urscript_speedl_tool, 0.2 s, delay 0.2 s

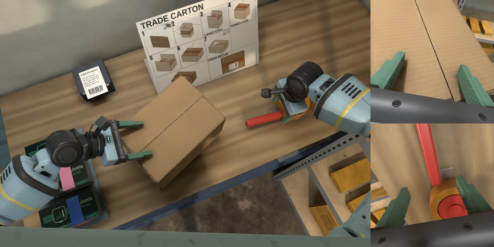R 314 864 365, 1 100 0, -27 0 96, 70. L -125 745 227, 80 53 27, 32 0 -95, 80. Base. Camera 967, -1 94 34, 100 1 0

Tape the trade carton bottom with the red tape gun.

speedl(in_tool([0.000, 0.000, 0.000, 0.00, 0.00, 0.00]), a=5) # right
rq_move(92) # right
speedl(in_tool([0.000, 0.000, 0.000, 0.00, 0.00, 0.00]), a=5) # left
rq_move(70) # left
set_base([0.000, -0.001, 0.01])
